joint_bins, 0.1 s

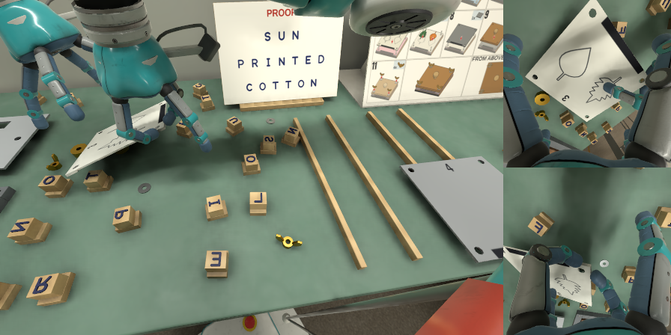R joints 56 18 -57 93 -125 100 127, 418 -40 877, 3 2 -100, -59 81 -1, 18, tips 0 -17 111, 77 0 121, 0 15 111, -77 0 121. L joints 80 12 -77 38 -73 84 -59, 516 29 895, -30 -23 -93, -7 -96 26, 126, tips 0 89 112, 89 0 112, 0 -89 112, -89 0 112. Torso joints 486. Base. Head -30 50. Camera 143 -38 1075, 56 -32 -77, -50 -87 0

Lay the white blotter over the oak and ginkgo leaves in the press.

128 128 128 128 128 128 128 8 128 128 128 128 128 128 128 128 128 128 128 128 125 127 127 130 127 125 129 255 128 128 128 128 128 128 128 128 128 128 128 128 128 128 128 128 128 128
